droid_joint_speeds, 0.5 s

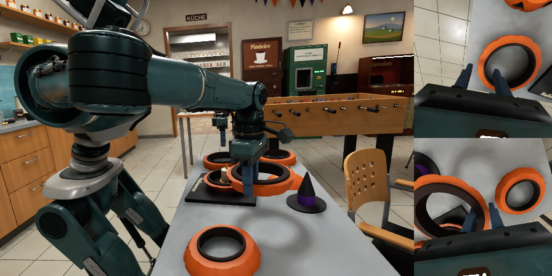R joints 92 46 -101 105 -91 80 -97, 452 -196 104, 1 0 -100, -41 -91 -1, 26. L joints 99 70 -114 119 -96 75 -131, 377 312 77, 0 0 -100, 0 -100 0, 46. Torso joints 361. Base. Camera 410 -699 350, -10 97 -24, 99 9 -6

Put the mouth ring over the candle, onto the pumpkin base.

[0.13, -0.37, 0.08, 0.39, 0.12, 0.09, 0.99, 0.86, 0.00, 0.00, 0.00, 0.00, 0.00, 0.00, 0.00, 0.58, 0.000, 0.000, 0.000, 0.000]
